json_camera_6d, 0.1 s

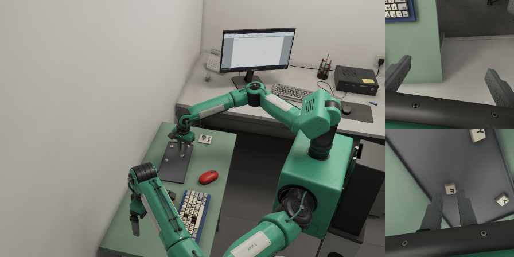R -52 112 1986, -4 81 59, -88 -31 37, 22. L -160 313 1326, -4 80 59, -43 52 -74, 110. Base. Camera 1317, 4 -80 -59
{"right": {"position": [-0.052, 0.112, 1.986], "rotation": [-0.479, 0.503, -0.719, -0.877, -0.309, 0.368], "gripper": 0.022}, "left": {"position": [-0.160, 0.313, 1.326], "rotation": [0.902, 0.282, -0.327, -0.430, 0.523, -0.736], "gripper": 0.110}, "base": [0.000, 0.000, 0.000]}

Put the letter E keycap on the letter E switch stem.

{"right": {"position": [-0.052, 0.118, 1.991], "rotation": [-0.479, 0.503, -0.719, -0.877, -0.309, 0.368], "gripper": 0.022}, "left": {"position": [-0.160, 0.313, 1.326], "rotation": [0.902, 0.282, -0.327, -0.430, 0.523, -0.736], "gripper": 0.110}, "base": [0.000, 0.000, 0.000]}
